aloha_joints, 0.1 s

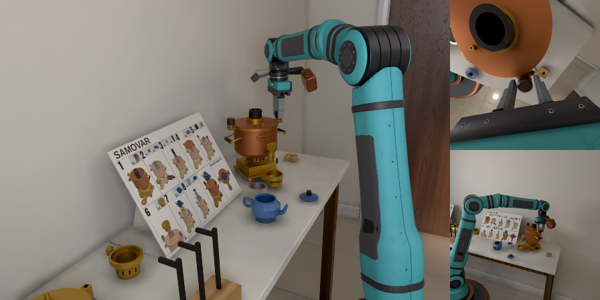R joints 36 11 86 0 82 91, 636 -418 220, 0 0 -100, 80 -60 0, 35. Camera -110 721 564, 63 -70 -33, -76 -65 -4
[0.628, 0.193, 1.510, -0.002, 1.438, 1.591, 0.32]

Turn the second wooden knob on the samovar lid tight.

[0.628, 0.191, 1.514, 0.000, 1.428, 0.962, 0.32]
